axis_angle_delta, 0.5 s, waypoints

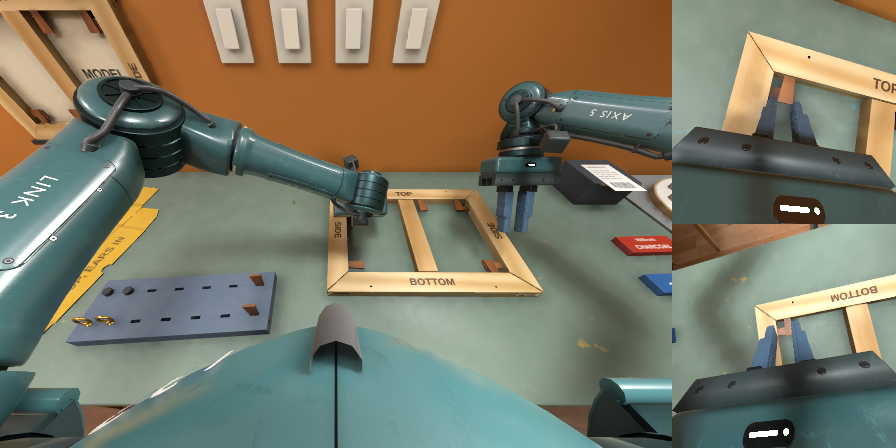R 388 -326 911, -62 -1 -78, -1 100 0, 21. L 526 -49 816, 62 1 -78, 2 -100 0, 20. Base. Head 0 47. Camera 109 0 1216, 68 0 -73, 0 -100 0

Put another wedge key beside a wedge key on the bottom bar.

right position: 0.0 0.0 -0.1; rotation: -0.17 0.09 -0.98 0.9
left position: 0.0 0.0 0.0; rotation: 0.23 0.90 -0.38 0.8; gripper: 3.6
base: 0.0 0.0 0.0
